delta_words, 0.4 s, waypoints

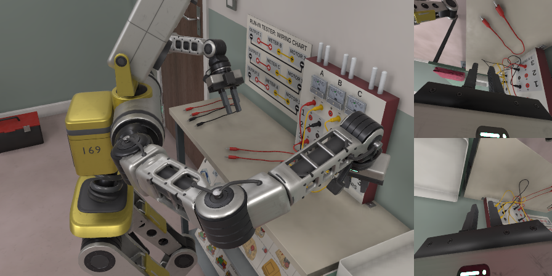R 321 564 720, 24 88 41, -86 0 50, 23. L 78 618 1186, 28 79 -54, 89 -1 46, 23. Base. Camera 798, -1 52 85, 100 1 0

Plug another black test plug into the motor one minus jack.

R right 0 tipaway 0 L left 44 down 47 away 87 tipaway 1 cw 32 B500500500
